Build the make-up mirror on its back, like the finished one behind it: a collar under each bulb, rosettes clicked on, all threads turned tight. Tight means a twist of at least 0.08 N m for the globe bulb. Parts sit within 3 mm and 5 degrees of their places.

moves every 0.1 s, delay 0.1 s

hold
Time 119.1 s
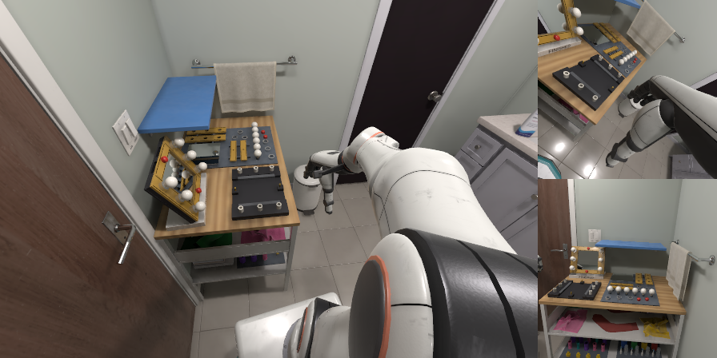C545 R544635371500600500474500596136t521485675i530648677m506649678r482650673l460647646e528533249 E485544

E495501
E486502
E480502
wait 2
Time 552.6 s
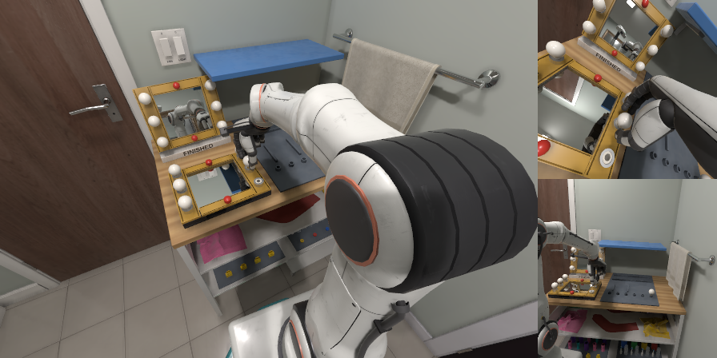C545 R485623395501600500450501587049t521531677i534601678m509602678r486557594l469555585e528532272 E480545

R500499500500476501500
R500499500500474502500
R500499500499472502500
R501499500499469501500
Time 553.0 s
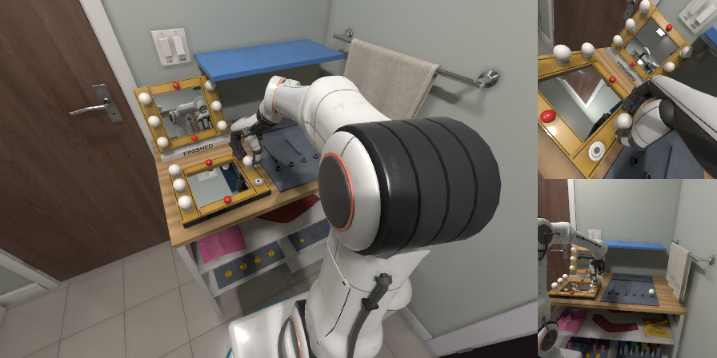C545 R484622395501600501422500562049t521531677i534601678m509602678r486557594l469555585e528533280 E480545

R501500499499465501500
R501500499499461501500t500503500i500497500m500497500
R501499500499457500500t500505499i500498500m500498500l501501499
R501499500498455500500t500502500l501500500
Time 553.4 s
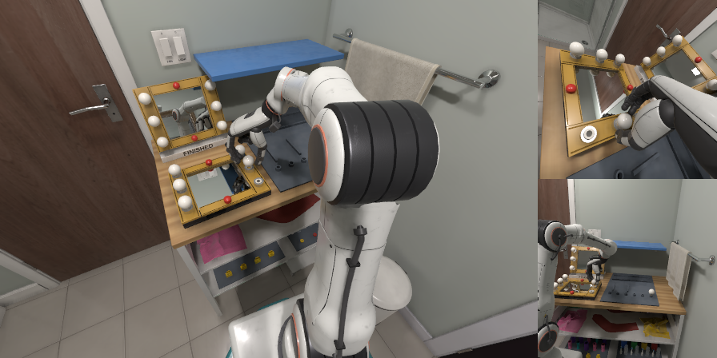C545 R484622394500600501402500519048t521532677i534601678m509601678r486557594l469555585e527536292 E480545

R500500499498459500500t500506500i500494500m500494500
R500501499498468500500t500510500i500489500m500489500
R500500499498483500500t500503500i500499500m500498500
R500500499498497500500t500509498i499498499m500498499r500500497l500501497
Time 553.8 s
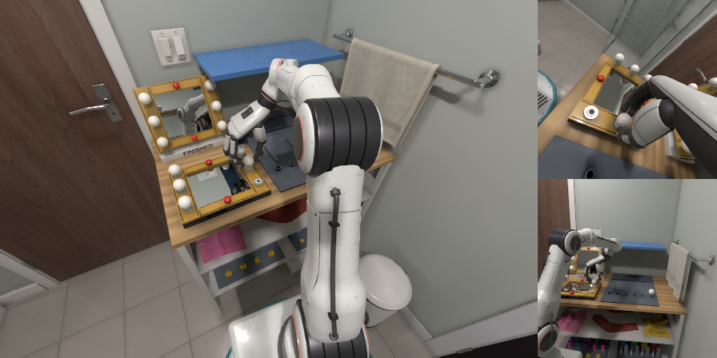C545 R485622394500600502408501461034t522538677i534593678m509594678r486557594l470555585e525543309 E480545

R500500499498512500500t501517495i499495498m499496497r500500496l501500496
R500499499499525500500t501520494i499492498m499493497r500500496l501501496
R499499499500537500500t502521494i499490498m500491497r500500496l501501496
R499499499501545500500r500500496l501501496
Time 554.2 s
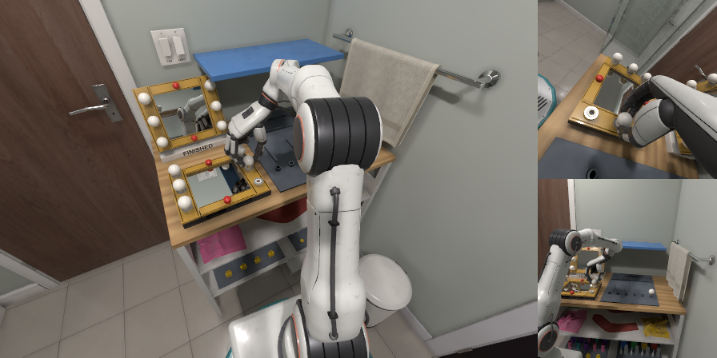C545 R485623394500600499402500481029t521542676i533592677m508592676r486557589l470556581e526540303 E480545

R499498499501545500500r500501496
R499499499501541500500m499493498r500501496l500501497
R499499499502538500500r500501496l500501497
R499499499502533500500r499501496l500501497
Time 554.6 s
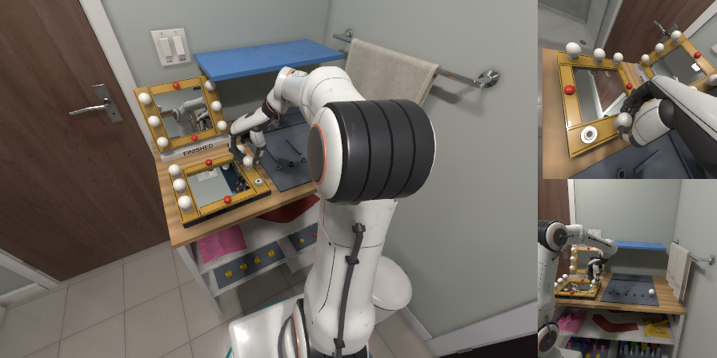C545 R485623395500600498410501544029t521541676i533591678m509591677r486558584l470557576e527534284 E480545

R500499499502529500500
R500499500502527499500t503521494r499502498l500501498
R500499500501525499500
R500499500501523499500
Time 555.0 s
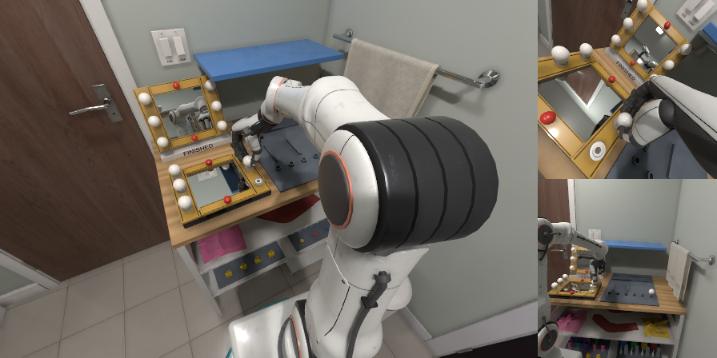C545 R485623395500600499437501578029t521541676i533591678m508591677r486559581l469559573e528532274 E480545

R500499500501522499500r500502498l500501499
R500499500501521499500
R500499500501522499500
R500499500501522499500
